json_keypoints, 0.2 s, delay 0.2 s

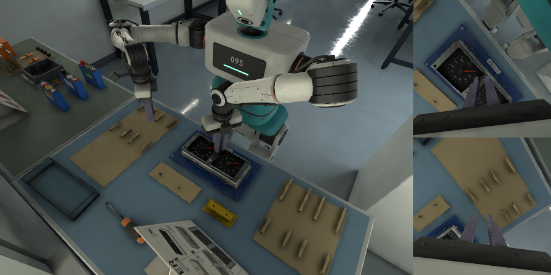R 376 -224 125, 0 0 -100, -69 -72 0, 28. L 297 52 59, 0 0 -100, -86 51 0, 15. Base. Camera 755 340 748, -52 -40 -76, -61 79 1
{"right": {"points": [375.9, -223.8, 245.2, 392.4, -206.2, 125.2, 359.4, -240.9, 125.2]}, "left": {"points": [296.9, 52.7, 179.2, 281.9, 61.2, 59.2, 311.7, 43.3, 59.2]}, "base": [0.0, 0.0, 0.000]}

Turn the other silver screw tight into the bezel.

{"right": {"points": [375.8, -224.0, 244.9, 392.3, -206.4, 124.9, 359.3, -241.2, 124.9]}, "left": {"points": [296.6, 52.6, 179.1, 287.4, 55.4, 59.1, 306.1, 48.5, 59.1]}, "base": [-0.1, 0.0, 0.000]}
